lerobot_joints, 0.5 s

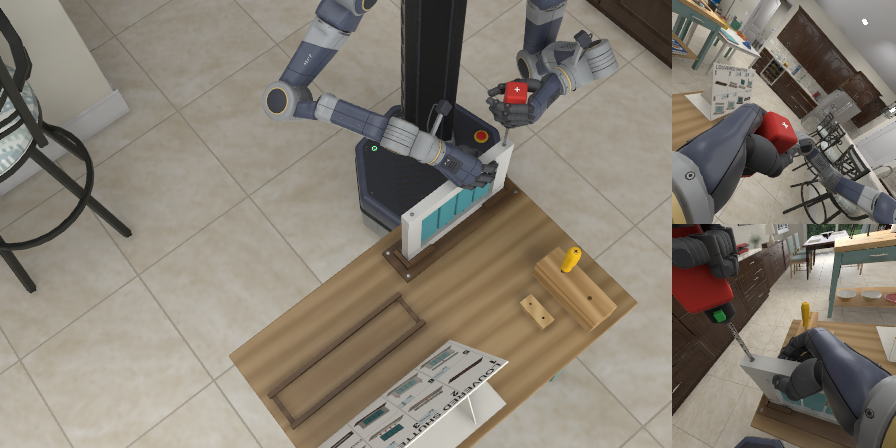R joints 45 50 -86 103 78 -50 27, 405 47 234, -39 60 -70, 84 55 1, 20, tips 15 30 124, 22 65 125, 4 65 125, -12 65 122, -28 65 109. L joints 21 14 -5 125 82 -88 44, 366 50 426, -23 -97 -12, -97 23 -2, 3, tips 16 -33 122, 20 -55 124, 5 -47 121, -12 -52 120, -27 -66 109. Torso joints 611. Base. Camera 1233 -238 1779, -42 -4 -91, 8 99 -8
{"right_j1.pos": 45.1, "right_j2.pos": 50.5, "right_j3.pos": -86.0, "right_j4.pos": 102.6, "right_j5.pos": 77.9, "right_j6.pos": -50.4, "right_j7.pos": 27.2, "right_grip.pos": 21, "right_thumb_x.pos": 15.2, "right_thumb_y.pos": 29.9, "right_thumb_z.pos": 123.5, "right_index_x.pos": 21.7, "right_index_y.pos": 64.9, "right_index_z.pos": 124.6, "right_middle_x.pos": 4.4, "right_middle_y.pos": 65.3, "right_middle_z.pos": 125.1, "right_ring_x.pos": -12.2, "right_ring_y.pos": 65.1, "right_ring_z.pos": 121.6, "right_little_x.pos": -27.7, "right_little_y.pos": 64.7, "right_little_z.pos": 109.0, "left_j1.pos": 21.2, "left_j2.pos": 13.7, "left_j3.pos": -4.5, "left_j4.pos": 125.3, "left_j5.pos": 82.3, "left_j6.pos": -88.2, "left_j7.pos": 44.2, "left_grip.pos": 3, "left_thumb_x.pos": 15.8, "left_thumb_y.pos": -33.4, "left_thumb_z.pos": 121.7, "left_index_x.pos": 20.4, "left_index_y.pos": -55.0, "left_index_z.pos": 124.3, "left_middle_x.pos": 4.8, "left_middle_y.pos": -47.1, "left_middle_z.pos": 121.2, "left_ring_x.pos": -12.4, "left_ring_y.pos": -51.6, "left_ring_z.pos": 119.7, "left_little_x.pos": -27.1, "left_little_y.pos": -66.1, "left_little_z.pos": 108.6, "t1.pos": 610.7, "forward.pos": 0.0, "left.pos": 0.0, "turn_left.pos": 0.0}

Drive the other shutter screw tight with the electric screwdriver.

{"right_j1.pos": 45.3, "right_j2.pos": 50.4, "right_j3.pos": -86.2, "right_j4.pos": 102.8, "right_j5.pos": 77.4, "right_j6.pos": -50.6, "right_j7.pos": 27.7, "right_grip.pos": 5, "right_thumb_x.pos": 15.5, "right_thumb_y.pos": 58.8, "right_thumb_z.pos": 111.6, "right_index_x.pos": 20.7, "right_index_y.pos": 49.4, "right_index_z.pos": 119.5, "right_middle_x.pos": 4.5, "right_middle_y.pos": 57.3, "right_middle_z.pos": 122.6, "right_ring_x.pos": -11.8, "right_ring_y.pos": 60.0, "right_ring_z.pos": 120.3, "right_little_x.pos": -27.7, "right_little_y.pos": 62.0, "right_little_z.pos": 108.5, "left_j1.pos": 20.8, "left_j2.pos": 11.9, "left_j3.pos": -4.4, "left_j4.pos": 128.7, "left_j5.pos": 78.6, "left_j6.pos": -85.1, "left_j7.pos": 47.3, "left_grip.pos": 0, "left_thumb_x.pos": 12.9, "left_thumb_y.pos": -48.2, "left_thumb_z.pos": 116.9, "left_index_x.pos": 20.2, "left_index_y.pos": -42.4, "left_index_z.pos": 119.9, "left_middle_x.pos": 4.8, "left_middle_y.pos": -47.0, "left_middle_z.pos": 121.2, "left_ring_x.pos": -12.0, "left_ring_y.pos": -49.9, "left_ring_z.pos": 119.3, "left_little_x.pos": -26.6, "left_little_y.pos": -64.8, "left_little_z.pos": 107.9, "t1.pos": 610.5, "forward.pos": 0.1, "left.pos": 0.0, "turn_left.pos": 0.0}
